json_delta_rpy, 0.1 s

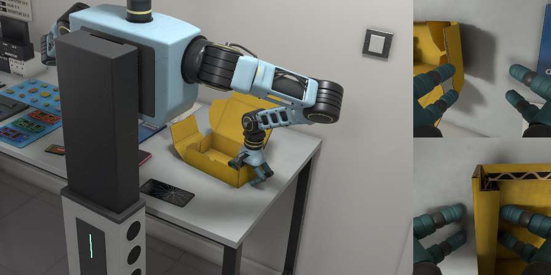R 335 -202 -3, 1 2 -100, 10 100 2, 37, tips 19 -27 111, 19 27 111, -19 26 111, -19 -27 111. L 369 145 116, -4 -40 -91, 9 91 -40, 59, tips 19 38 120, 19 -38 120, -19 -38 120, -19 38 120. Base. Camera -972 -872 986, 73 47 -50, 56 -83 5

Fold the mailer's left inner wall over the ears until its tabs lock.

{"right": {"grip": 0.40, "index": {"index_x": 0.0, "index_y": 1.0, "index_z": 0.0}}, "left": {"position": {"x": 0.1, "y": -1.5, "z": -6.2}, "rotation": {"roll": -1.4, "pitch": 0.1, "yaw": 0.3}}}
